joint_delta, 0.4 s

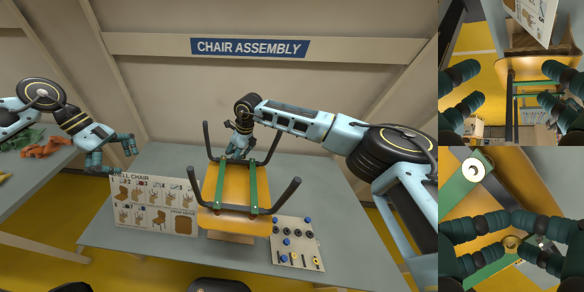R joints 94 16 -96 74 -86 84 -81, 539 -38 1067, 3 3 -100, 74 -67 0, 0, tips 19 -6 109, 19 7 109, -19 14 109, -19 -14 109. L joints 82 85 -68 111 -60 94 21, 386 307 1167, -7 -45 -89, 99 -16 0, 54, tips 19 35 117, 19 -35 118, -19 -35 118, -19 35 118. Torso joints 801. Base. Camera 136 9 1505, 72 6 -70, 8 -100 0

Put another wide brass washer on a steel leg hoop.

R497516500505500496489500t500500499i500498498m500496499r500504498 Lt500500499i500500500m500500500r500501500 B500500500
